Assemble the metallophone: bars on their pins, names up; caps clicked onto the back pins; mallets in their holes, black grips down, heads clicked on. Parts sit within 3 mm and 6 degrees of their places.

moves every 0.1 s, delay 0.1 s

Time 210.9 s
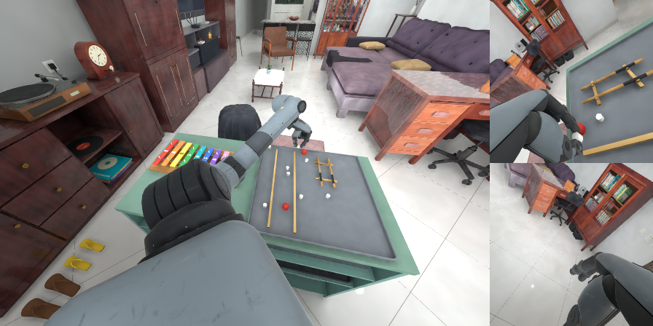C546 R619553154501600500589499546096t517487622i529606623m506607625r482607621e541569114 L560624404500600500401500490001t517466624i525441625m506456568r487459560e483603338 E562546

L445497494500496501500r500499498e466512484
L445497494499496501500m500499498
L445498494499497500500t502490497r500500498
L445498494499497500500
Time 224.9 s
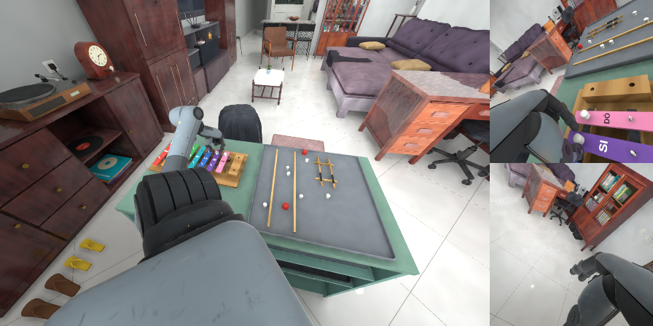C546 R619553154501600500589499546096t517487622i529606623m506607625r482607621e540569114 L465627398500600500412500453008t517471623i525436625m506456574r487459566e437611308 E562546

L500488500
L500491500
hold
hold
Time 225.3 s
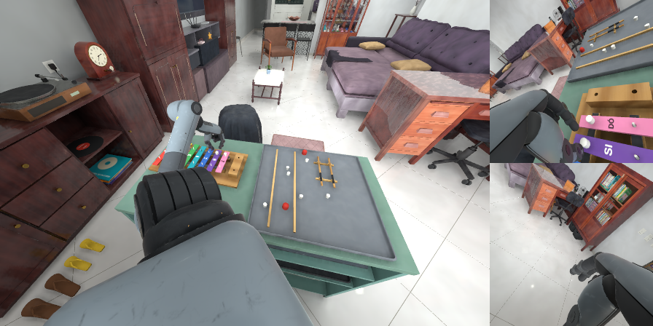C546 R619553154501600500589499546096t517487622i529606623m506607625r482607621e540569114 L465622398500600500412500453008t517471623i525436625m506456574r487460567e436610309 E562546

L500500500
hold
Li500499500
Lt500505502i501493502m500500505
Lt500517503i502480503m500497522
Lt500531500i503471501m500475541
Lt500534497i503467497m500451541
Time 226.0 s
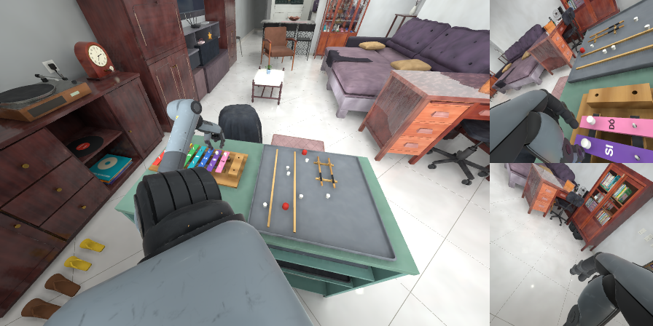C546 R619553154501600500589499546096t517487622i529606623m506607625r482607621e540569114 L465622398500600500412500453019t517478625i526427627m506456583r487460567e436610309 E562546

Lt500525496m500444525
Lm500465507
Lm500482500
hold
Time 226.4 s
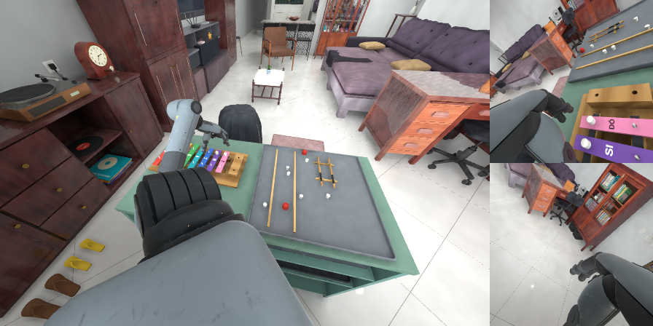C546 R619553154501600500589499546096t517487622i529606623m506607625r482607621e540569114 L465622398500600500412500453096t517511622i529396624m506400625r487460567e436610309 E562546

L500499500t500498501i500502501m500504500
L502493500t500493502i499507501m500512500e503501503
L505488500500499500500t500489501i499511500m500512500
L516488500500498500500t500487501i499510500m500512500
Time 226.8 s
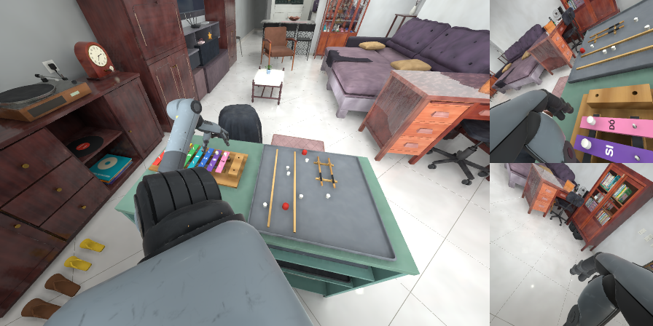C546 R619553154501600500589499546096t517487622i529606623m506607625r482607621e541569114 L466620398500600500412500453089t517508623i528402625m506403625r487460567e437610310 E562546

L528492499500497500500i499509499m500512500
L540498499500496500500i499511500m500512500
L549503498500496500500t500496499i499511500m500512500
L553504498500496500500t500491499i499512500m500512500
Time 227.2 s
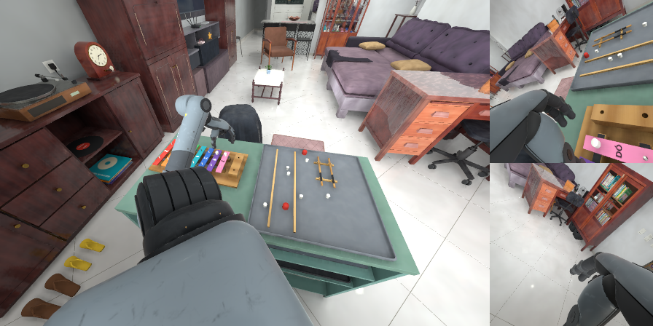C546 R619553154501600500589499546096t517487622i529606623m506607625r482607621e541569114 L480618397500600500414500449063t517497624i527416625m506418625r487460567e442612312 E562546

L553504498500495500500t500490500i499512500m500512500
L553504499500495500500t500490500i499512500m500505500
L554504499500495500500t500489500i499506500m500505500
L554504498500495500500t500489500i500504500m500504500
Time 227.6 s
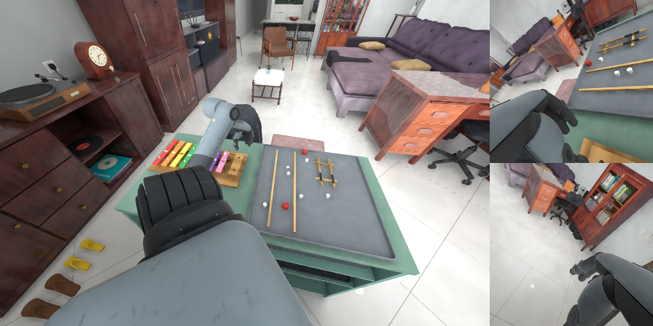C546 R619553154501600500589499546096t517487622i529606623m506607625r482607621e541569114 L500619397500600500418500443041t517487624i526429625m506430625r487460567e448614314 E562546

L554504498500495500500t500493500m500501500
L553504498500495500500t500498499i500504499m500503499e529505509
L554504498501495499500t500498500i500501500m500501500
L554505498501495499500t500498500
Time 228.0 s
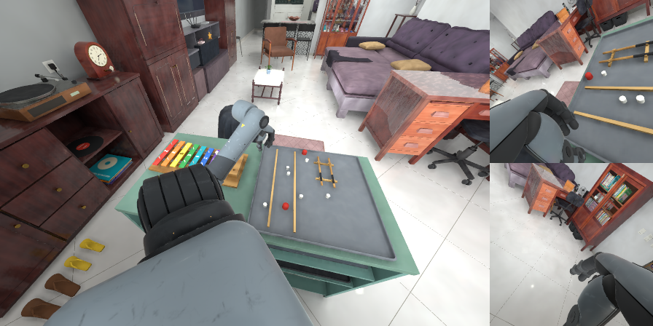C546 R619553154501600500589499546096t517487622i529606623m506607625r482607621e541569114 L524621396499600499422499437027t517477624i525434625m506433624r487460567e459616319 E562546

L554505498500495500500t500494499i500501499m500501499r500500499
L553504498500495500500t500499500i500499500m500500499r500500501
L553504498500495500500t500499500i500499500m500499500r500500501
L551505498500495500500m500499501
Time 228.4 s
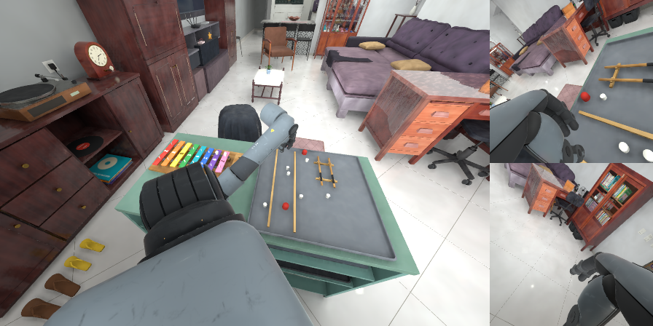C546 R619553154501600500589499546096t517487622i529606623m506607625r482607621e541569114 L548623395500600500427499431022t517473623i525435624m506434624r487460566e473615323 E562546

L547506498501496500500t500499500
L537510499501497499500
L526514499500497499500
L514515499
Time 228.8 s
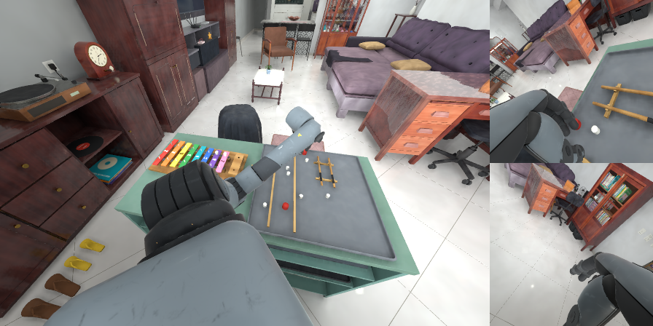C546 R619553154501600500589499546096t517487622i529606623m506607625r482607621e540569114 L569627394500600500432499426023t517473623i525434625m506433625r487460567e488613325 E562546

L505512500
L500507500
hold
L500500500
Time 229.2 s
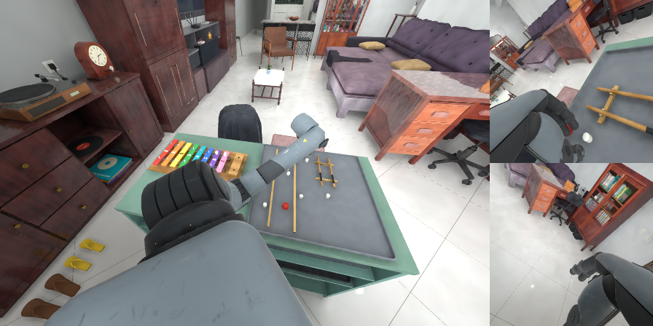C546 R619553154501600500589499546096t517487622i529606623m506607625r482607621e541569114 L572631394500600499433499426023t517473623i525434625m506433625r487460567e489614324 E562546

hold
L501500500
L503504499
L506509498
L506513498500501500500
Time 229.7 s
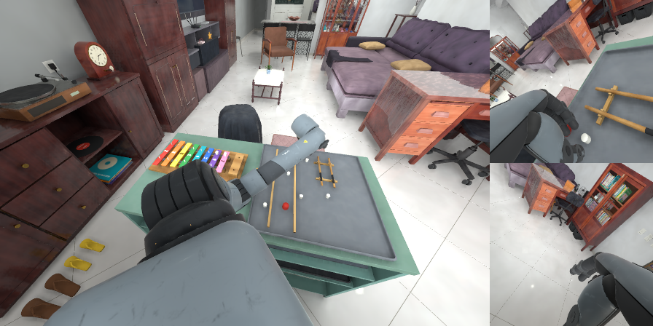C546 R619553154501600500589499546096t517487622i529606623m506607625r482607621e541569114 L573633393500600499433500426023t517473623i525434625m506433625r487460567e490614324 E562546

L505514499
L503513500
L500510500
L499506500
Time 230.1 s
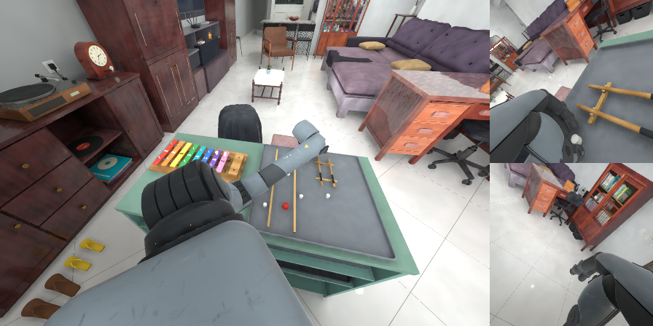C546 R619553154501600500589499546096t517487622i529606623m506607625r482607621e540569114 L575638393500600499432500426023t517473623i525434625m506433625r487460567e490614323 E562546

L499504500
hold
L500503500
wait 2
L500501500t500496500i500504500m500505500
L500500500
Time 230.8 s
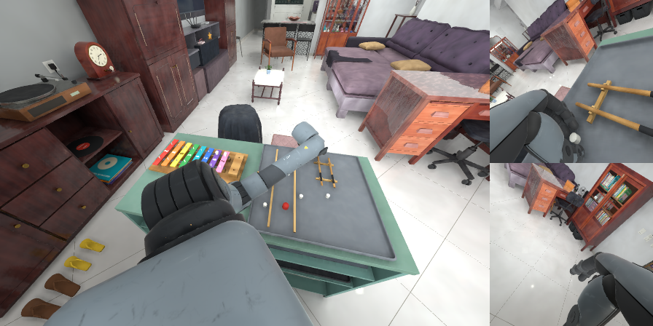C546 R619553154501600500589499546096t517487622i529606623m506607625r482607621e541569114 L575639393500600500432500426023t517473623i525434624m506434624r487460567e490615323 E562546

Lt500496500i500505500m500505500
L499500500t500496500i499505500m500505500
Lt500496500i499506500m500505500
Lt500496500i499506500m500505500
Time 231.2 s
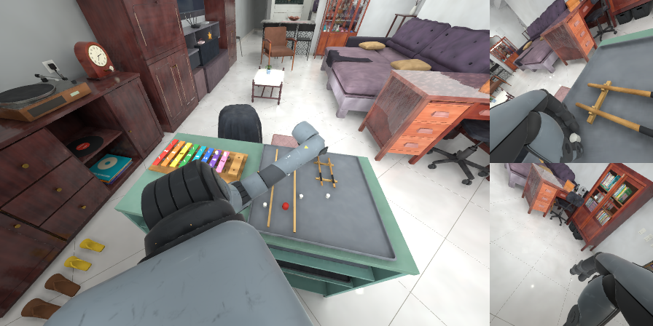C546 R619553154501600500589499546096t517487622i529606623m506607625r482607621e540569114 L574638393500600500432500426013t517468623i525438625m506440625r487460567e489615323 E562546

Lt500496500i499507499m500505500
L500500500t500501500i500503499m500505500
L500496500t500497499i500503499m500501499r500500499
L500491500t501492497i500504498m500501498r500500498
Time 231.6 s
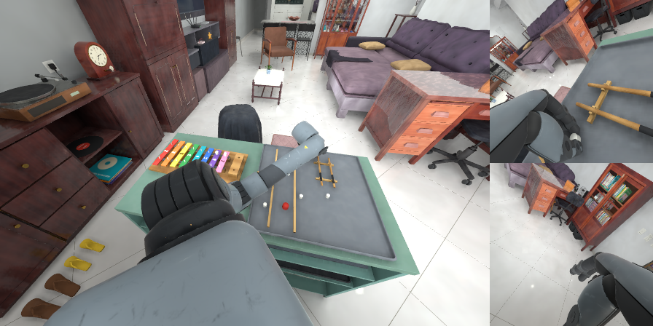C546 R619553154501600500589499546096t517487622i529606623m506607625r482607621e540569114 L574638393500600500432500426007t517467624i524442625m506445625r487460567e489615323 E562546

L499484500t501487496i500505498m500502497r500500497
L496480500i500506498m500504498r500500497
L486477501500499500500t501490497r500500497
L475477502r500500497
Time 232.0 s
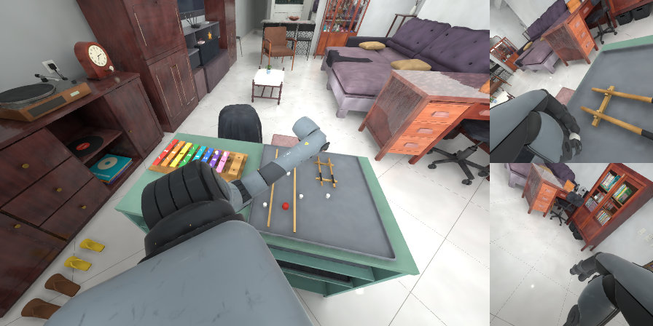C546 R619553154501600500589499546096t517487622i529606623m506607625r482607621e540569114 L574632393500600500432500426005t516465623i525442625m506445624r487459564e490614324 E562546

L462483502500499500500r500500497
L452489503500498500500r500500497
L448494503500497500500
L447497503r500499497
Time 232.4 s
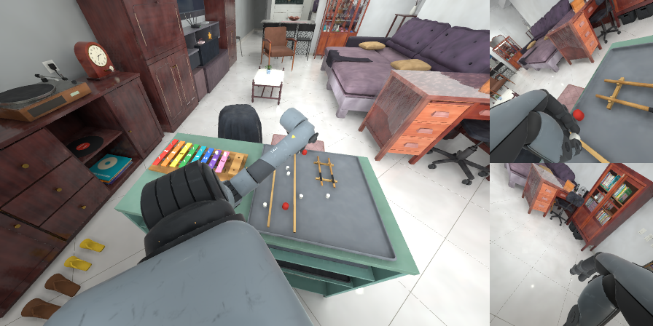C546 R619553154501600500589499546096t517487622i529606623m506607625r482607621e540569114 L558625394500600500434500425005t516465623i524442625m506445624r487459560e480615323 E562546

L446498503499498501500
L446498503499498501500
L446498503500498500500r500499499
L447498503500497500500
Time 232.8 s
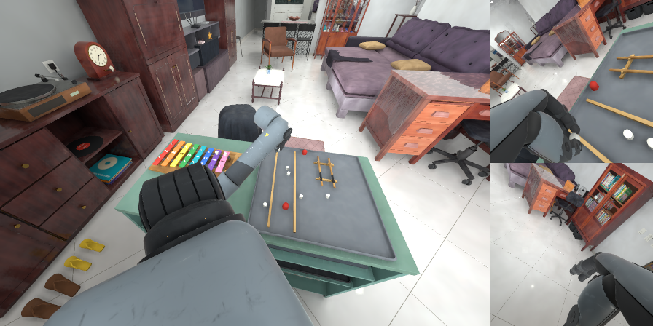C546 R619553154501600500589499546096t517487622i529606623m506607625r482607621e541569114 L534624395500600500437500423005t516465623i524442625m506445624r487458558e466617318 E562546

L446498503
L446498503500498501500
L445498503500497501500
L445498503500497500500
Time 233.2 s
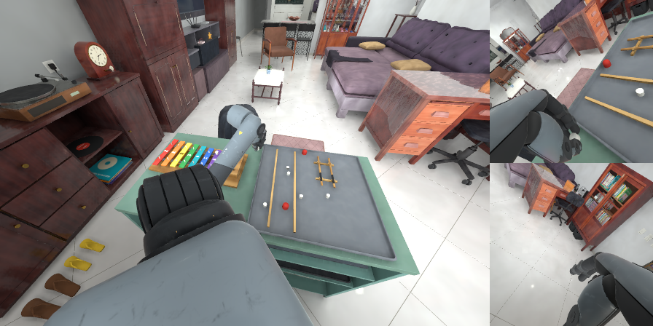C546 R619553154501600500589499546096t517487622i529606623m506607625r482607621e541569114 L511623397500600500439500421005t516465623i524442625m506445624r486458557e454617312 E562546

L446498503500498500500
L446498503500498500500
L446498503499498500500
L446499503499497501500
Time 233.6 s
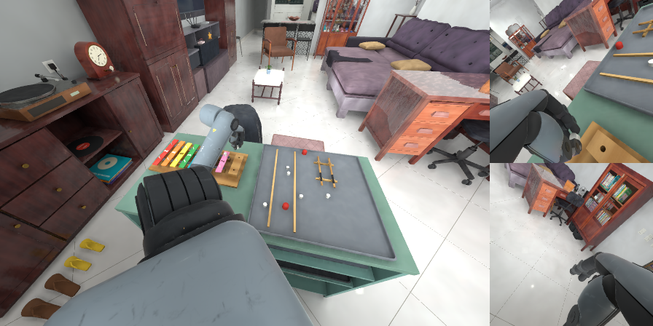C546 R619553154501600500589499546096t517487622i529606623m506607625r482607621e541569114 L487622398500600500442501418005t516465623i524442625m506445624r486458557e444616306 E562546

L449498503500497501500
L452499502
L460503502500498500500
L470506502
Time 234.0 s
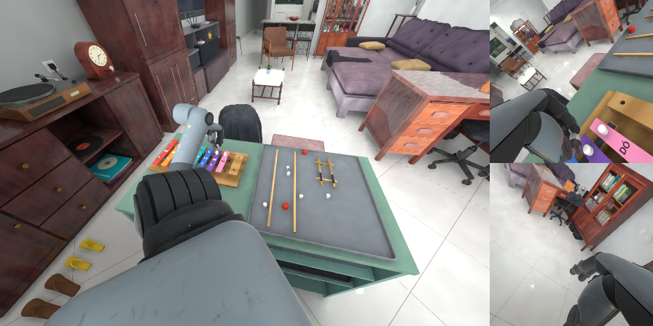C546 R619553154501600500589499546096t517487622i529606623m506607625r482607621e541569114 L464621400500600500445500417005t516465623i524442625m506445624r486458557e437613302 E562546

L483509501
L493510500
L498507499
hold
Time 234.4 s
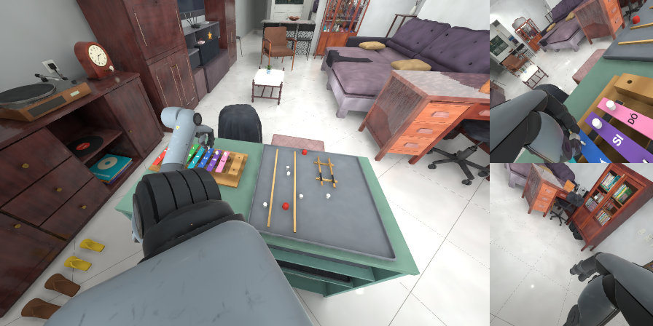C546 R619553154501600500589499546096t517487622i529606623m506607625r482607621e541569114 L455625400500600500446500416005t516465623i524442625m506445624r486458557e435613300 E562546

L500500500
hold
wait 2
Lt502491497
L501500501
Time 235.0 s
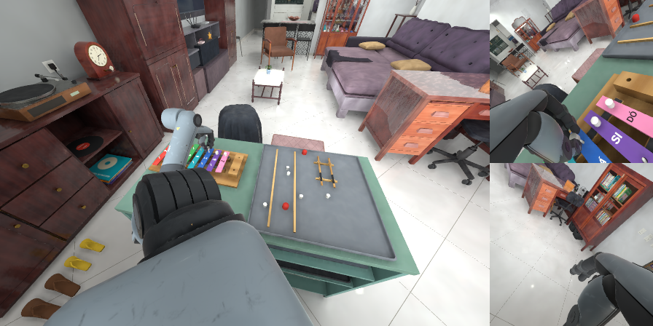C546 R619553154501600500589499546096t517487622i529606623m506607625r482607621e541569114 L455625400500600500446500416005t517465623i524442625m506445624r486458557e435613300 E562546

hold
hold
hold
L500502499
L500505498
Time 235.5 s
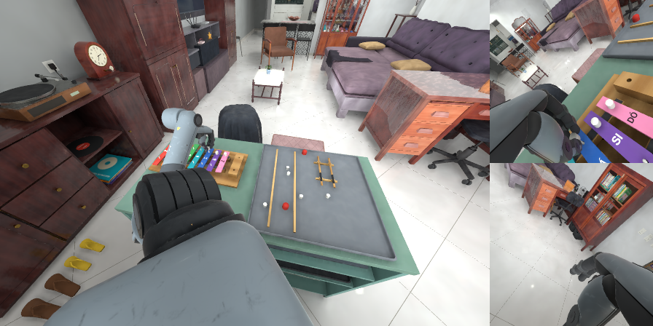C546 R619553154501600500589499546096t517487622i529606623m506607625r482607621e541569114 L456625400500600500446500416005t517465623i525442625m506445624r486458557e435613300 E562546

L500506499
L500505500
L500505500
L500505500
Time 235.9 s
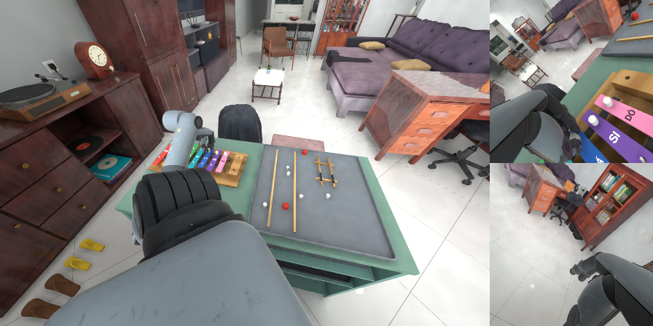C546 R619553154501600500589499546096t517487622i529606623m506607625r482607621e541569114 L456628400500600500446500416005t517465623i525442625m506445624r486458557e436613299 E562546

L500504500
hold
hold
hold
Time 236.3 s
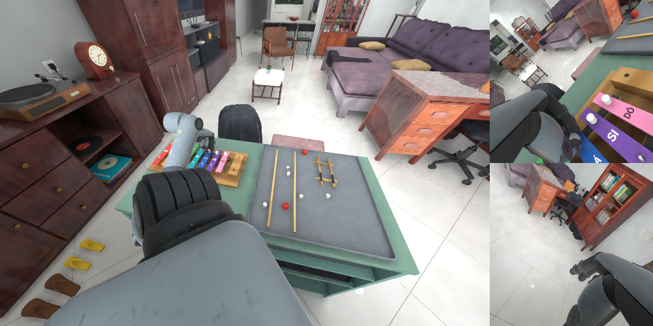C546 R619553154501600500589499546096t517487622i529606623m506607625r482607621e541569114 L456629400500600500446500416005t517465623i525442625m506445624r486458557e436614299 E562546

Lt501495499i500504499m500502499
L500499500t499500500i500501500m500501500
Lt500501500i500499500m500499500
Lt500501500i500498500m500498500
Lt500502500i500497500m500497500
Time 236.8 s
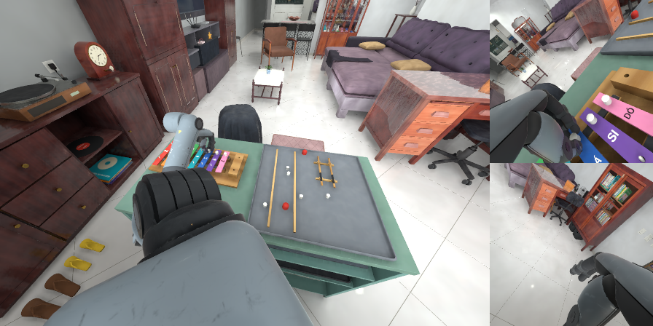C546 R619553154501600500589499546096t517487622i529606623m506607625r482607621e541569114 L456629400500600500446500416008t517467623i525441625m506444624r486458557e436614299 E562546

Lt500502500i500497500m500497500
Lt500505500i500495500m500492500r500501504
Lt500503500r500501505
Lr500501505
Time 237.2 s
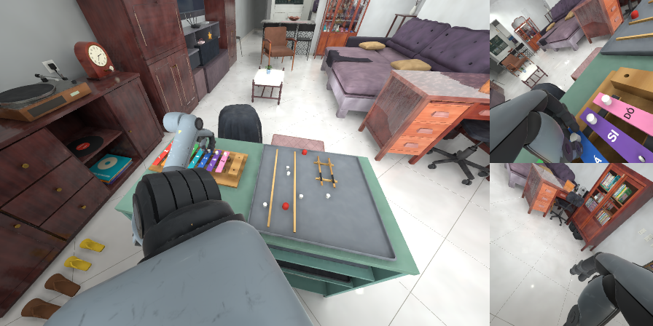C546 R619553154501600500589499546096t517487622i529606623m506607625r482607621e541569114 L456629400500600500446500416017t517470623i525436625m506438624r487458559e436614299 E562546

Lr500501505
Lr500501504
L500501500r500501503
L500498500r500500502
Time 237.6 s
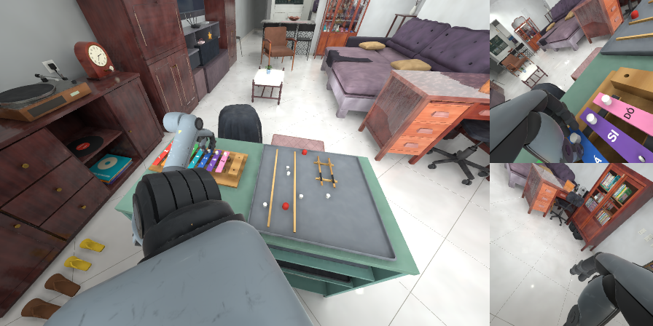C546 R619553154501600500589499546096t517487622i529606623m506607625r482607621e541569114 L456629400500600500446500416020t517471623i525434625m506435624r487460565e436614299 E562546

L500491500i500501499
L500484500e500499505
L500479499
L508476497
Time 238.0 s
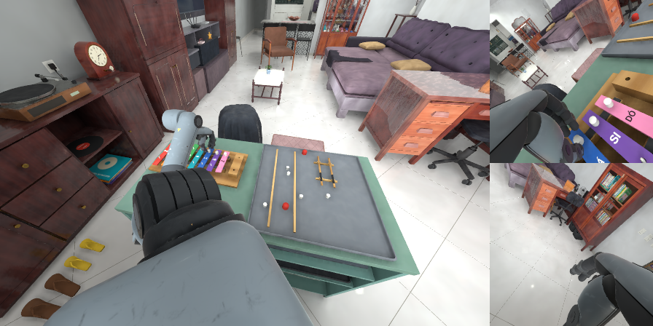C546 R619553154501600500589499546096t517487622i529606623m506607625r482607621e541569114 L456624400500600500446500416019t517471623i525435624m506435624r487460567e436613301 E562546

L519475492
L530479487
L539488482500501500500
L544496480
